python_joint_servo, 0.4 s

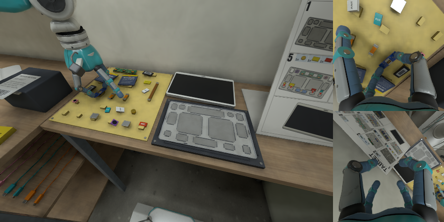R joints 117 52 -85 98 110 -102 -23, 442 -181 382, 10 -26 -96, 1 97 -26, 60, tips 0 -37 123, 36 0 123, 0 36 123, -36 0 123. L joints 48 60 -60 107 70 -82 42, 420 297 27, 0 0 -100, -98 21 0, 36, tips 0 25 123, 88 0 115, 0 -25 122, -89 0 115. Torso joints 429. Base. Head 13 46. Camera 156 18 258, 68 16 -72, 22 -97 0
right.servo_j([2.046, 0.914, -1.475, 1.705, 1.913, -1.783, -0.395])
right.gripper.move(0.060)
right.move_thumb(0.000, -0.037, 0.123)
right.move_index(0.036, 0.000, 0.123)
right.move_middle(0.000, 0.036, 0.123)
right.move_ring(-0.036, 0.000, 0.123)
left.servo_j([0.836, 1.047, -1.050, 1.860, 1.220, -1.424, 0.736])
left.gripper.move(0.036)
left.move_thumb(0.000, 0.025, 0.123)
left.move_index(0.088, 0.000, 0.115)
left.move_middle(0.000, -0.025, 0.122)
left.move_ring(-0.089, 0.000, 0.115)
torso.move(0.429)
base.move(0.000, 0.000, 0.000)
head.move(0.227, 0.797)

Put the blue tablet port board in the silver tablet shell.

right.servo_j([2.045, 0.914, -1.475, 1.706, 1.912, -1.781, -0.394])
right.move_thumb(0.000, -0.036, 0.123)
right.move_index(0.037, 0.000, 0.123)
right.move_middle(0.000, 0.037, 0.123)
right.move_ring(-0.037, 0.000, 0.123)
left.servo_j([0.905, 0.962, -1.094, 1.944, 1.207, -1.487, 0.682])
left.gripper.move(0.021)
left.move_thumb(0.000, 0.023, 0.122)
left.move_index(0.087, 0.000, 0.116)
left.move_middle(0.000, -0.021, 0.121)
left.move_ring(-0.087, 0.000, 0.116)
head.move(0.224, 0.795)
